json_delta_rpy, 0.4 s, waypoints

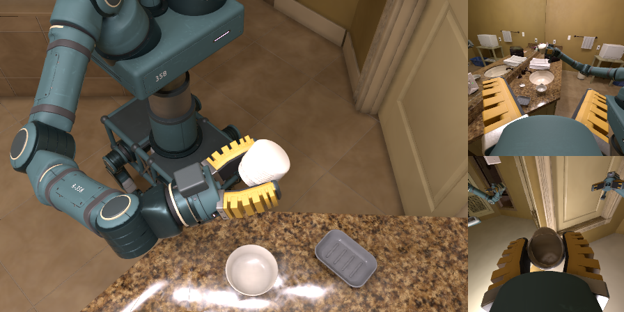R 651 -296 410, 45 86 26, -89 47 -1, 49. L 537 198 471, 19 -98 -7, -98 -18 -11, 87. Camera 834 -550 890, -39 42 -82, 72 70 2

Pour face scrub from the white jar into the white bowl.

{"right": {"position": {"x": 3.5, "y": -3.2, "z": -169.3}, "rotation": {"roll": 1.0, "pitch": -0.1, "yaw": 0.0}, "grip": 0.46}, "left": {"position": {"x": 2.8, "y": -3.2, "z": -0.8}, "rotation": {"roll": 0.1, "pitch": 0.2, "yaw": 0.0}}}
